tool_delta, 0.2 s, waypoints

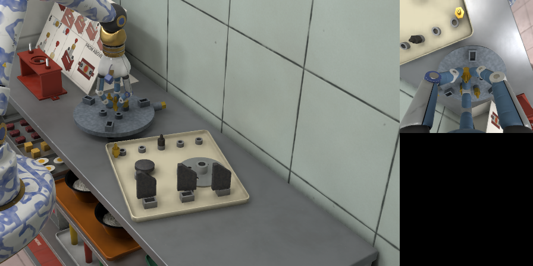R -203 923 1641, 0 100 0, -84 0 54, 12, tips 0 -15 145, 13 7 146, -12 7 146. Base. Camera 1040, 2 53 85, 100 -4 0

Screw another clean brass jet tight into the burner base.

R488531495499500450488t500519489i475486482m524486482
